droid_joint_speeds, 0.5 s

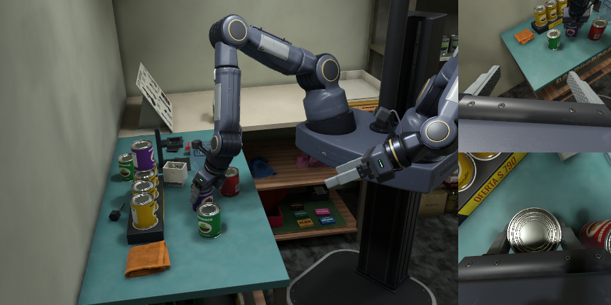R joints 9 57 3 101 93 -49 144, 485 -314 52, 11 -47 -88, -97 -24 0, 67. L joints 18 21 0 121 69 43 26, 457 152 283, 44 -74 -51, -90 -37 -24, 110. Torso joints 561. Base. Camera 1189 619 766, -60 -67 -44, -73 68 -4

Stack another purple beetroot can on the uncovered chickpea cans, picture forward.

[-0.03, -0.24, 0.07, 0.07, 0.17, -0.09, -0.20, 0.48, 0.00, 0.00, 0.00, 0.00, 0.00, 0.00, 0.00, 0.00, 0.000, 0.000, 0.000, 0.000]
